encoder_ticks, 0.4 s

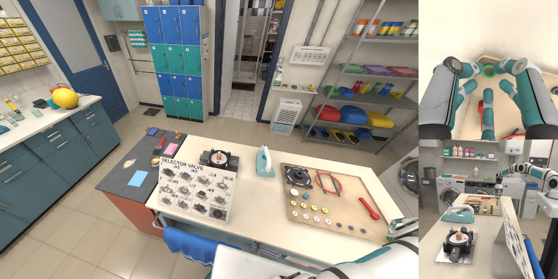R joints 57 74 40 0 67 -110, 461 -615 51, -1 1 -100, 60 80 0, 37, tips 0 -27 147, 26 -8 147, 16 22 146, -16 21 147, -26 -8 147. Torso joints 767. Base. Head 15 41. Camera 24 204 861, 72 20 -66, 26 -97 0
2695,2889,2505,2044,2805,799,37,0,-27,147,26,-8,147,16,22,146,-16,21,147,-26,-8,147,767,0,0,2048,2220,2519

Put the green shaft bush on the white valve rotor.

2694,2894,2505,2043,2796,800,38,0,-27,147,26,-9,147,17,22,147,-16,22,147,-26,-8,147,767,0,0,2048,2220,2519
